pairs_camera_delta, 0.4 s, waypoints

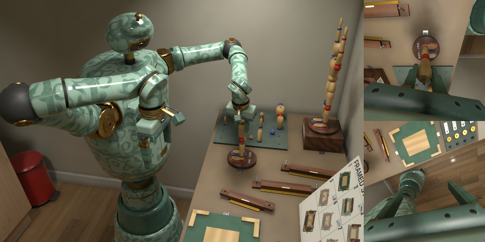R -66 84 889, 7 84 54, -39 52 -76, 110. L 252 31 1327, 17 73 66, -86 -21 45, 30. Base. Camera 953, -7 -84 -54

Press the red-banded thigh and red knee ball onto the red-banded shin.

R: position x=+0 y=+0 z=+0 | L: position x=+4 y=+10 z=+8 rotation rx=-0.1 ry=+0.0 rz=-0.1 grip=-10 | base forward=+0 left=+0 turn_left=+0.0
